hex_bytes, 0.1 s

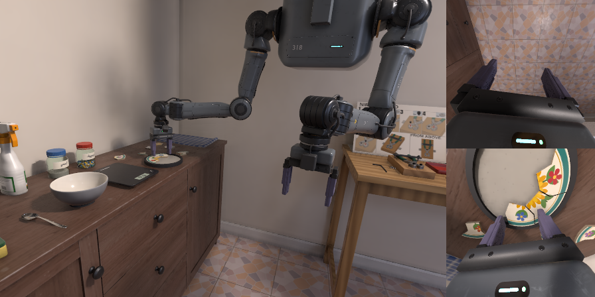R -279 338 1120, 0 100 0, -81 0 -59, 68. L 224 262 563, 0 100 0, 86 0 -51, 94. Base. Camera 1171, 1 26 96, 100 -5 0

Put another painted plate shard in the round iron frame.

76B86B7D58017FF9D946B800800800800800800000800800800
